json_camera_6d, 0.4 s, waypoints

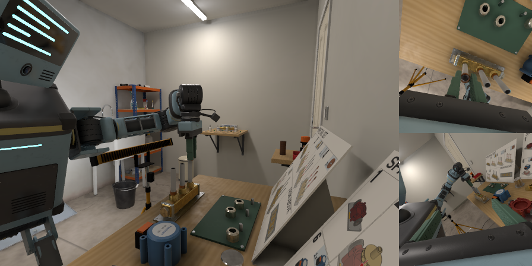R -421 16 245, 65 -2 76, 68 47 -57, 110. L -27 79 692, 2 99 12, -30 12 -95, 20. Camera 324, 0 -99 -13
{"right": {"position": [-0.421, 0.016, 0.245], "rotation": [0.343, -0.883, -0.321, 0.677, 0.469, -0.567], "gripper": 0.110}, "left": {"position": [-0.027, 0.079, 0.692], "rotation": [0.955, 0.017, -0.297, -0.297, 0.120, -0.947], "gripper": 0.020}}

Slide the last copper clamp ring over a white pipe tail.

{"right": {"position": [-0.420, 0.016, 0.245], "rotation": [0.343, -0.883, -0.321, 0.677, 0.469, -0.567], "gripper": 0.110}, "left": {"position": [-0.031, 0.080, 0.694], "rotation": [0.944, -0.113, -0.311, -0.298, 0.119, -0.947], "gripper": 0.010}}
